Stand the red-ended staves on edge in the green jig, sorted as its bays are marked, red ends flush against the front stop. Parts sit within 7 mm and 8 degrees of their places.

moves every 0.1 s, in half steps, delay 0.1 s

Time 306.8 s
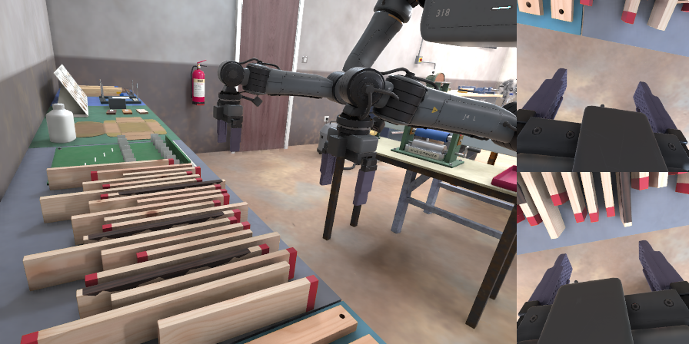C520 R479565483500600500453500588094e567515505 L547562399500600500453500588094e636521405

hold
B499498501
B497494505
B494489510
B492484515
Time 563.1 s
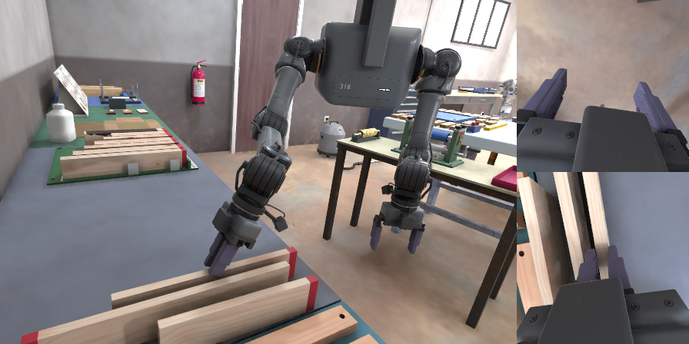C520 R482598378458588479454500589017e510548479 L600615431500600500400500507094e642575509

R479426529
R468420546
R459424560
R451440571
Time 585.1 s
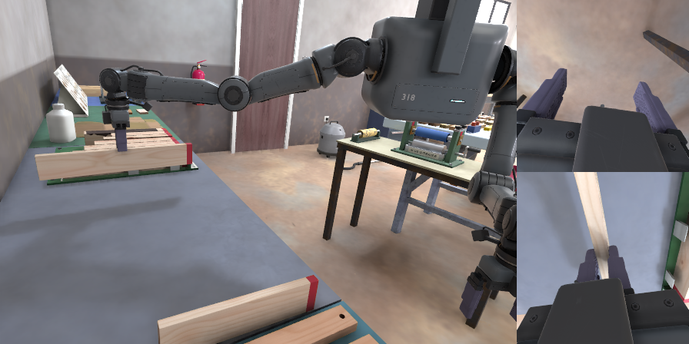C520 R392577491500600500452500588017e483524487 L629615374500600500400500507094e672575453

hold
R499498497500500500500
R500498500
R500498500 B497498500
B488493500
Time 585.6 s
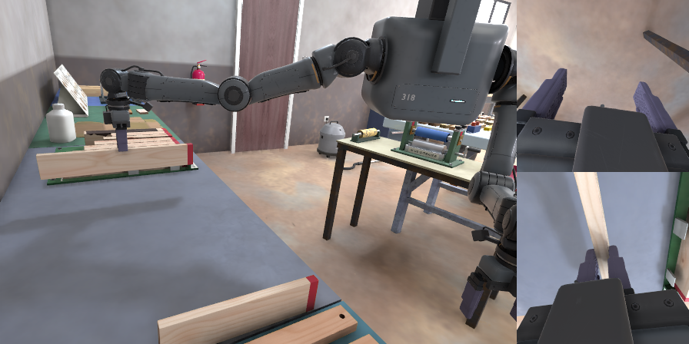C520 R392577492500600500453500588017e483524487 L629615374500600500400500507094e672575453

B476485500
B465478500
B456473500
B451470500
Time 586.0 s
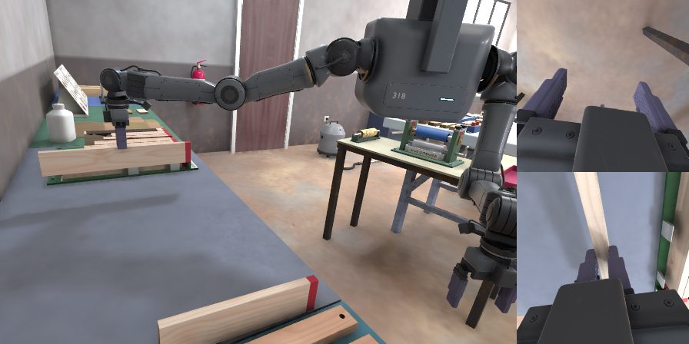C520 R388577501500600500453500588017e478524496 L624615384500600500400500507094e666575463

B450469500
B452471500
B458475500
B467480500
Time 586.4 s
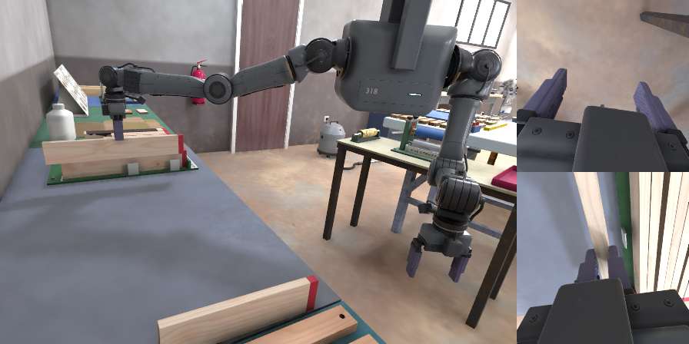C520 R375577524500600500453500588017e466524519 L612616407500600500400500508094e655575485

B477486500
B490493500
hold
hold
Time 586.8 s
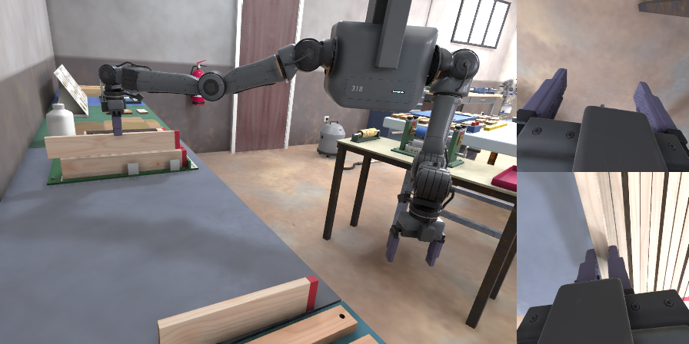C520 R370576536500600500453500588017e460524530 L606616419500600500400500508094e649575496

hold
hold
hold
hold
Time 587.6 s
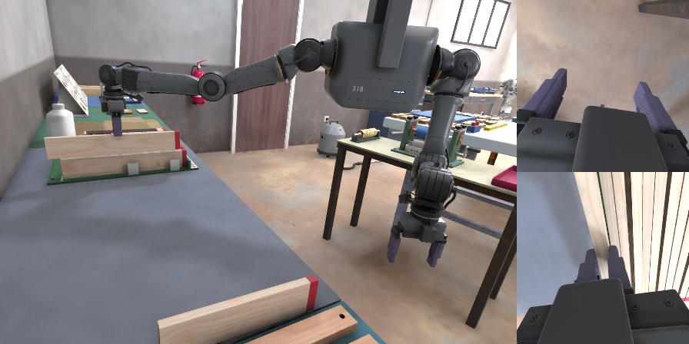C520 R370577535500600500453500588017e460524530 L607615417500600500400500508094e649575496

R502508501
R500504500
hold
hold
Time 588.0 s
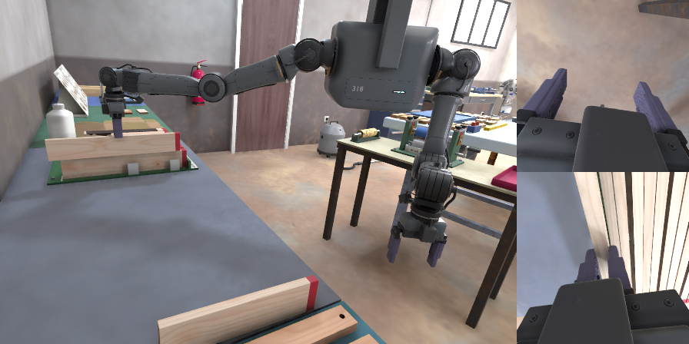C520 R370578535500600500453500588017e461525530 L607615417500600500400500508094e649575496

hold
R506508502
R511518506499502502500
R516528510
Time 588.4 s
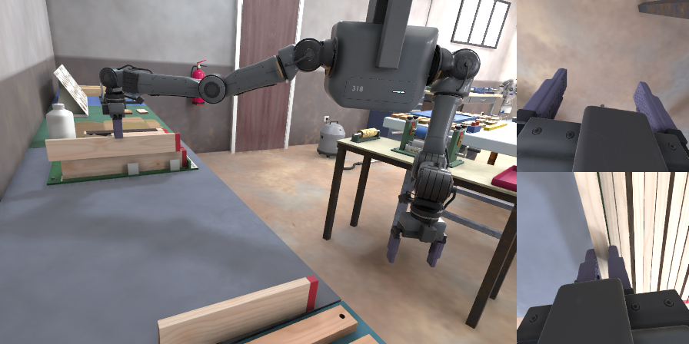C520 R371580535500600500453500588017e461526530 L607615417500600500400500508094e649575496

R516536510499500502500
R517550511
R521562514499500502500
R519554513
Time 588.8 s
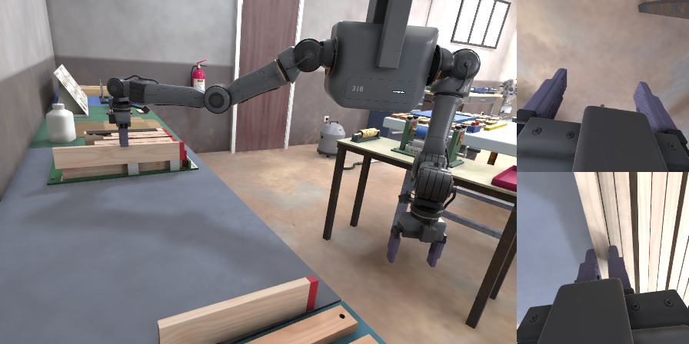C520 R375589537498600499453500588017e465535531 L607615417500600500400500508094e649575496

R514536507
R507518505
R503512503
R502504501
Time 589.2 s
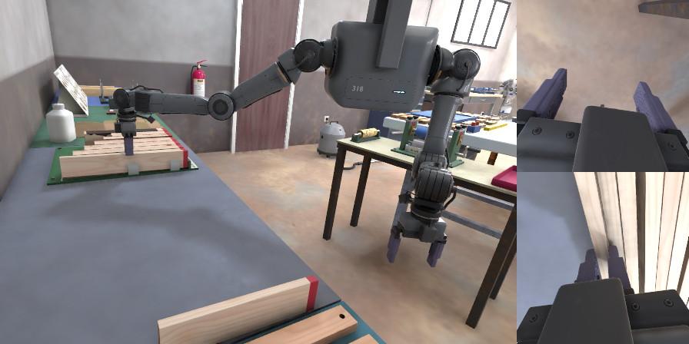C520 R378597539498600499453500588017e469541532 L607615417500600500400500508094e649575496

hold
hold
hold
R502500501498500499510
R502502501498500499503
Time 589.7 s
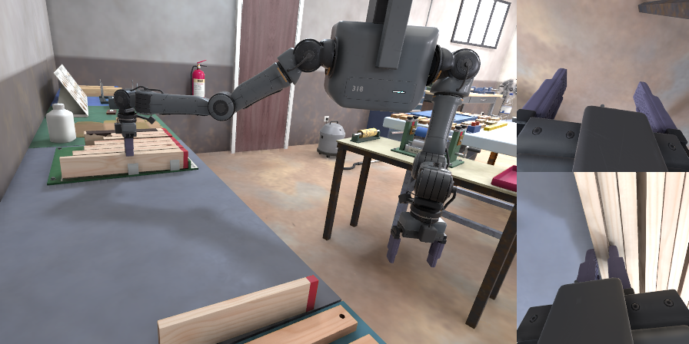C520 R378597539498600499453500588017e469541531 L607615417500600500400500508094e649575496

hold
R500500500
hold
hold
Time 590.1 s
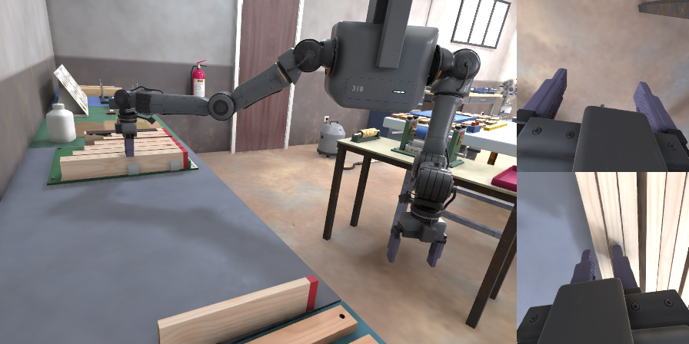C520 R378597539498600498453500588023e469541532 L607615417500600500400500508094e649575496

hold
hold
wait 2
R491486495500500500505
R482468485499500502500
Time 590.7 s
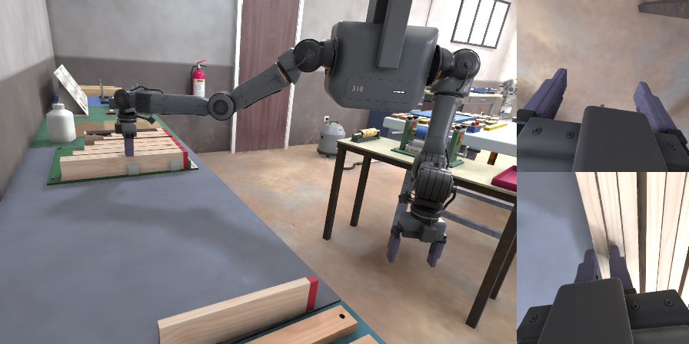C520 R378597539498600498453500588020e469541532 L607615417500600500400500508094e649575496

R484446469497500508500
R498438453493500512500
R517456430489500517500
R531476413487500523500
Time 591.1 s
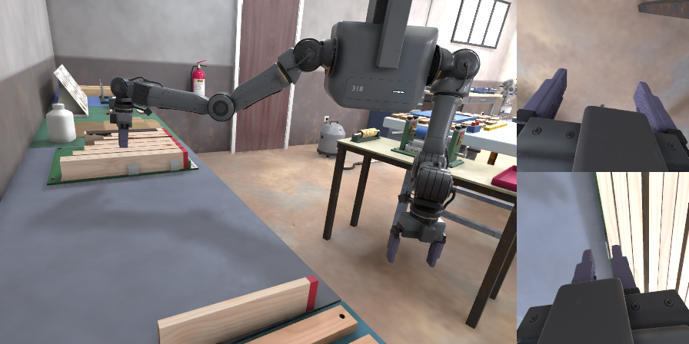C520 R376585531491599495453500588025e469542529 L607615417500600500400500508094e649575496

R550490409487500525500
R565496415486502527500
R572500418486502527500
R575500416487500525500
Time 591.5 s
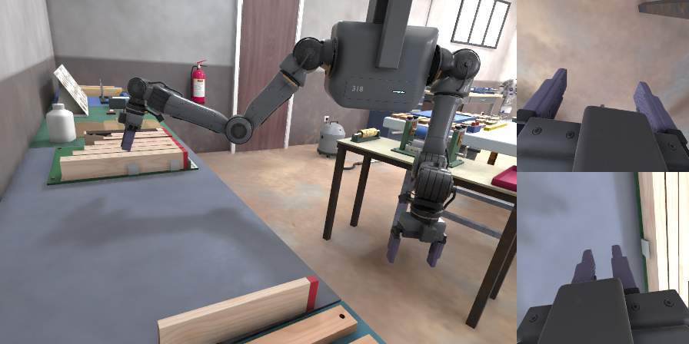C520 R387583512471595486454499589025e485559519 L607615417500600500400500508094e649575496

R572498418489500519500
R570498419491500514500
R568500418
R569502416
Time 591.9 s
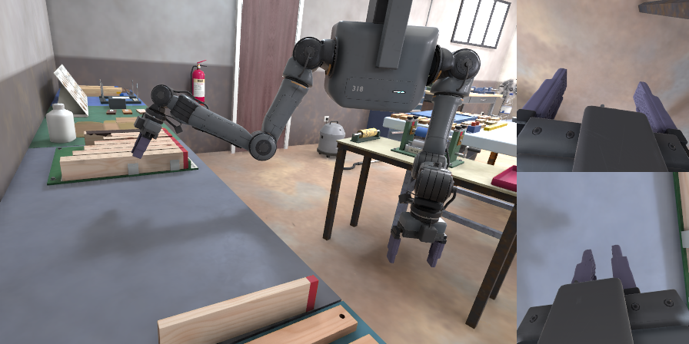C520 R403582494459588479454500589025e506570511 L607615417500600500400500508094e649575496

R566502417500500500500
R566502417
R567500416
R565500415
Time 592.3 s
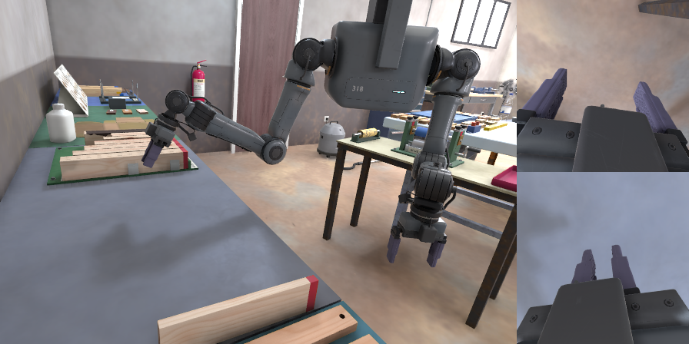C520 R418583475458588479455500589025e514574517 L607615417500600500400500508094e649575496

R562500416
R562500416
R563500414
R563500414
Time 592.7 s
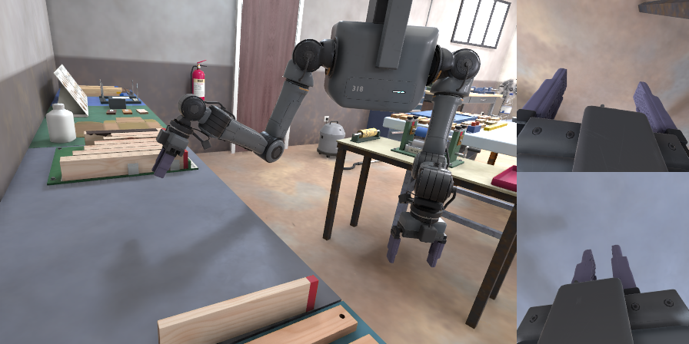C520 R432583456458588479455500589025e513574523 L607615417500600500400500508094e649575496

R561500414
R559498413
R559498413
R559498413498500499500
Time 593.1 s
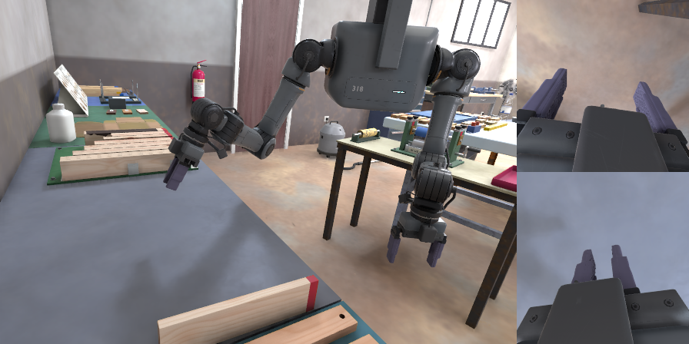C520 R446583437458588479455500589025e505571523 L607615417500600500400500508094e649575496

R559500413
R559500413
R560498411
R560498411
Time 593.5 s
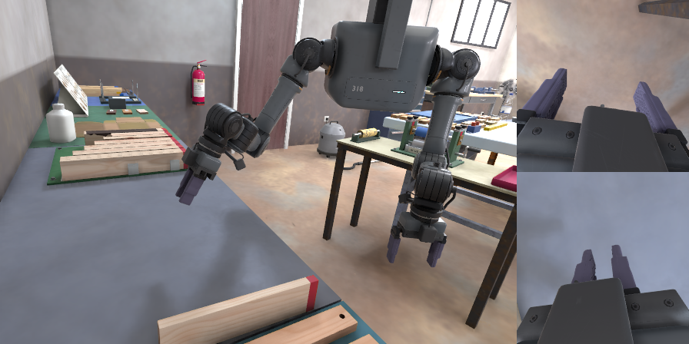C520 R459583418458588479455500589025e499567513 L607615417500600500400500508094e649575496

R559500413500502500500
R559500413
R559498413
R561498414
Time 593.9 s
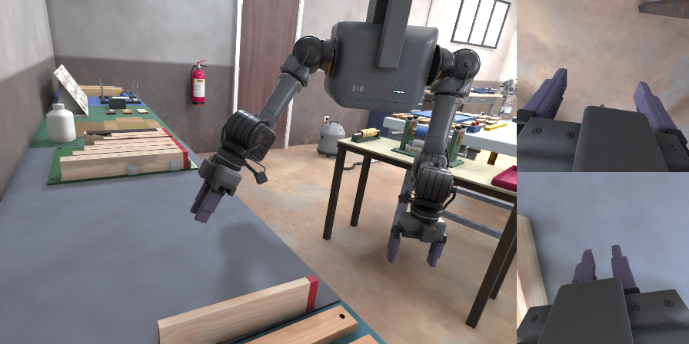C520 R472583398457588480456499590025e499562497 L607615417500600500400500508094e649575496

R561500414
R559504413
R560516411
R559530413
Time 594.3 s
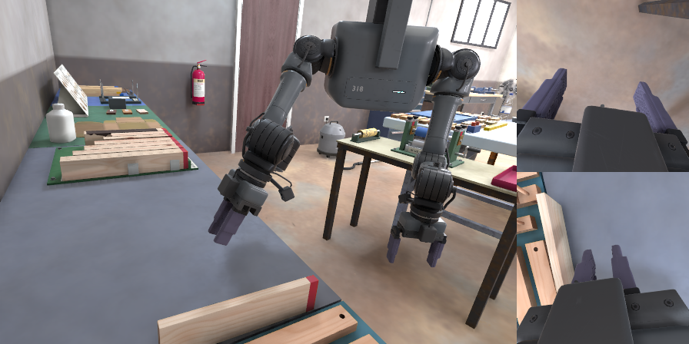C520 R485583379457588480456499590025e506555479 L607615417500600500400500508094e649575496

R556544420
R549552428
R535544449
R522528470
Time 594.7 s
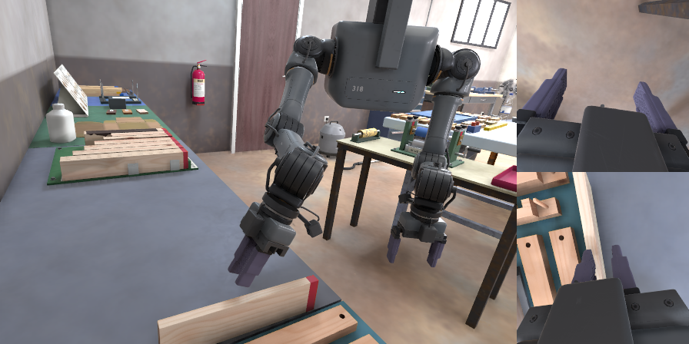C520 R497593362458588480456499590025e520547464 L607615417500600500400500508094e649575496

R509514488
hold
hold
hold
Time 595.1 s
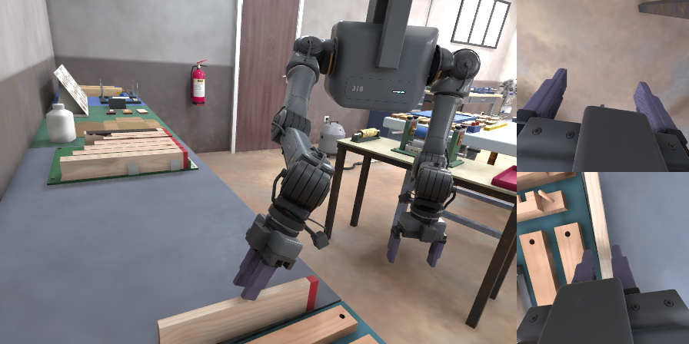C520 R499595360458588479456500590025e524543460 L607615417500600500400500508094e649575496

R498510499
R498518499
R500518500500502500500
R500516500
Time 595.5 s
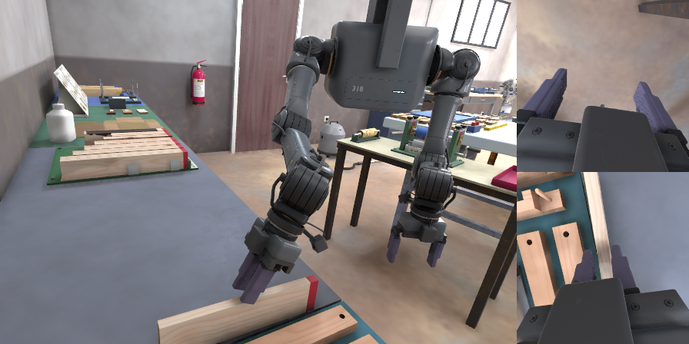C520 R498598360458588479456500590025e525544460 L607615417500600500400500508094e649575496

hold
hold
hold
hold
R500502500500500500475
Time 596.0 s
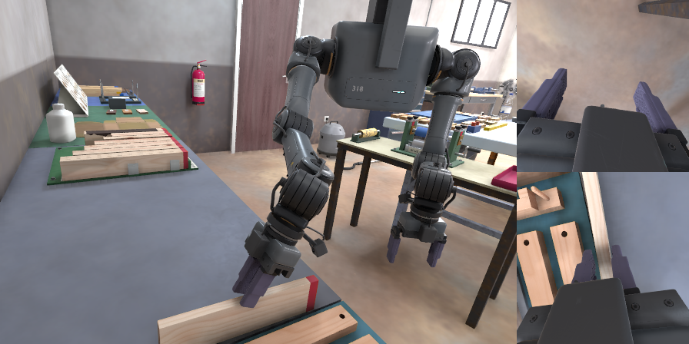C520 R498599359458588480457500590025e525543460 L607615417500600500400500508094e649575496

hold
R498500499
hold
hold
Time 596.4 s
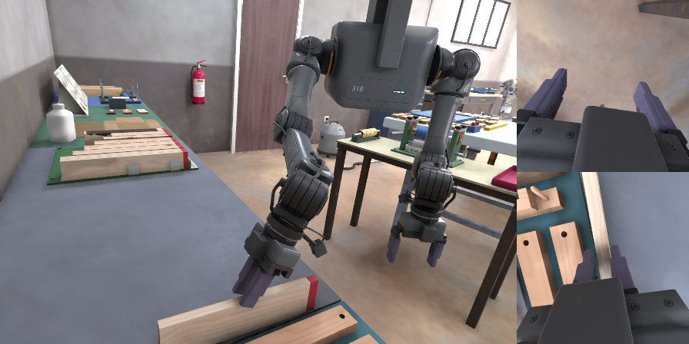C520 R498599359458588480457500590018e525543460 L607615417500600500400500508094e649575496

hold
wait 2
R500486500
R495468502
R486444514
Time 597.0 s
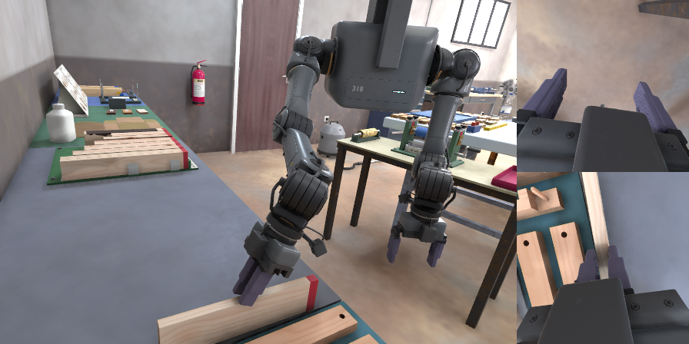C520 R498598360458588480457500590017e525543460 L607615417500600500400500508094e649575496

R477426528
R468420546
R459424560
R451440572
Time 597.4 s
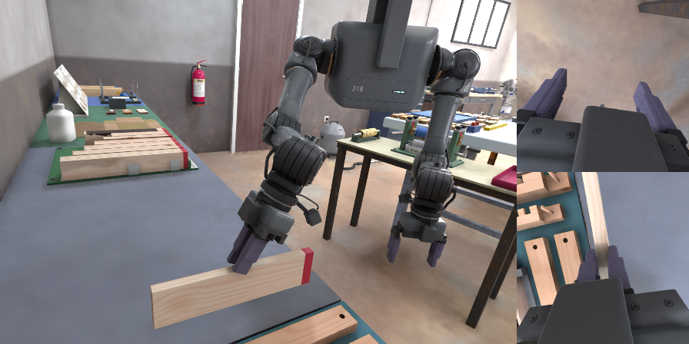C520 R494584365458588479456500590017e516547465 L607615417500600500400500508094e649575496

R446456580
R442476585
R437490586500500500500
R435498585
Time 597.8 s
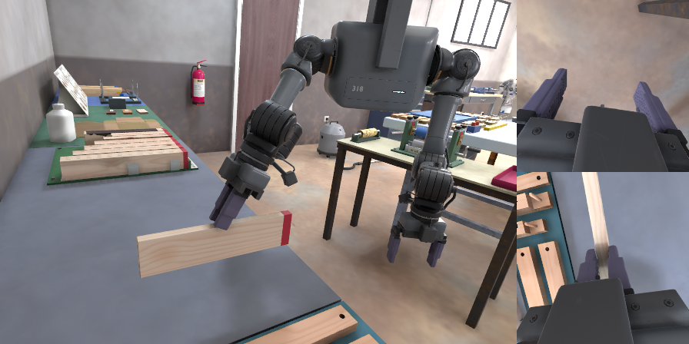C520 R482573382458588479456500590017e503553478 L607615417500600500400500508094e649575496

R435500585
R434500583502500501500
R432500582
R431500579
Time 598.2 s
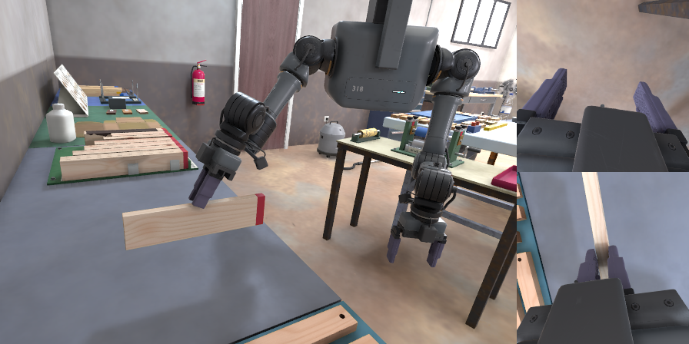C520 R468573401458588479456500590017e496559494 L607615417500600500400500508094e649575496

R429500579500500500500
R427500578
R427500578
R425500577
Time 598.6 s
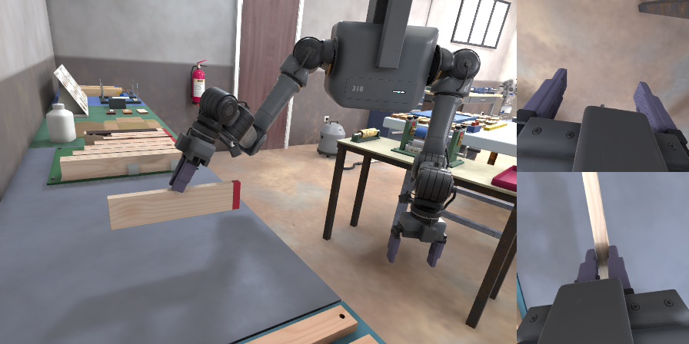C520 R453573419458588479455500589017e496564507 L607615417500600500400500508094e649575496

R424500575
R423498572
R424498570
R427500573502498501500
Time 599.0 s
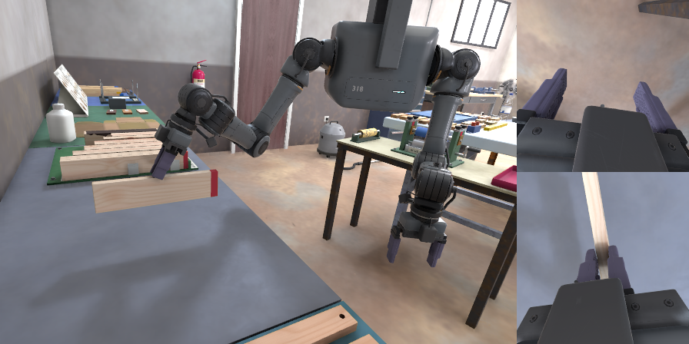C520 R436573435458588479455500589017e499567514 L607615417500600500400500508094e649575496

R433500580
R443500586500500500500
R451500589
R455500590
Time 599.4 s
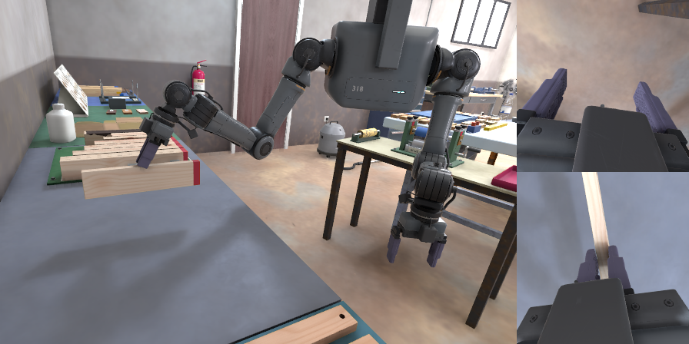C520 R421573453459588478454500589017e503569515 L607615417500600500400500508094e649575496

R454498592
R454498592
R454500592
R454500592
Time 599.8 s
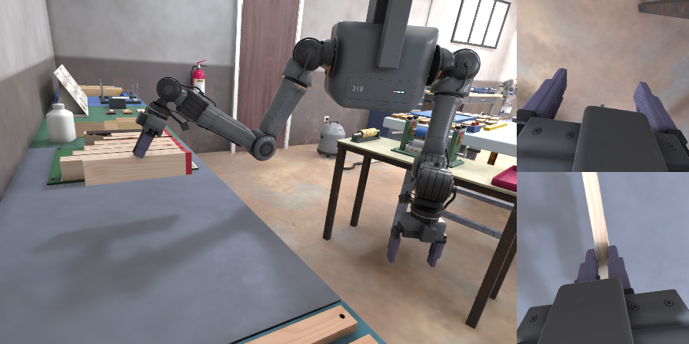C520 R411573474459588478454500589017e505570514 L607615417500600500400500508094e649575496

R452498591
R452498591
R454498592
R458498593
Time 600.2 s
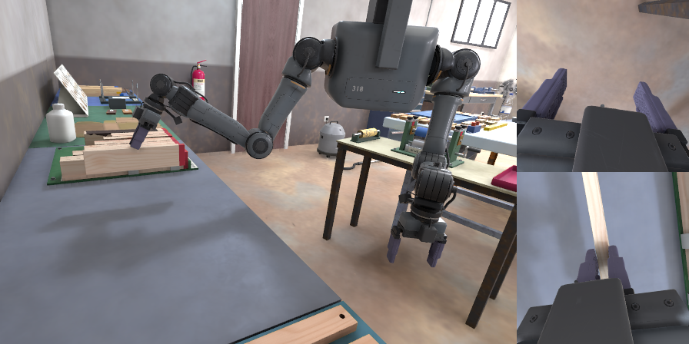C520 R400573494459588478454500589017e502568512 L607615417500600500400500508094e649575496

R461498596
R466498600
R470498600502498501500
R472500601
